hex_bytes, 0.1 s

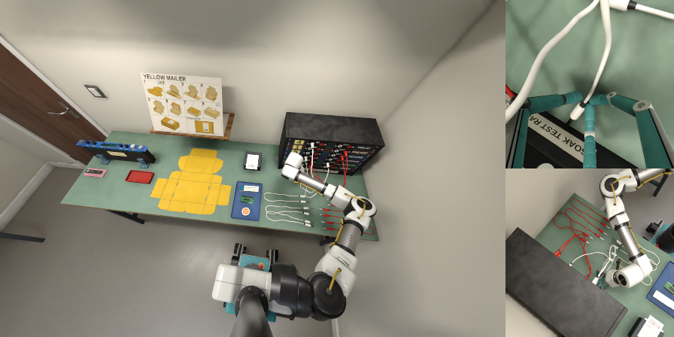R 314 1028 524, 33 94 12, -92 29 28, 8, tips 0 -19 200, 6 3 200, -6 3 200. Base. Camera 1861, 0 86 51, 100 0 0

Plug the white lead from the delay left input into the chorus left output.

7FE7FA7FF800800800FFF80081F8007E97F88068147E9803800800800
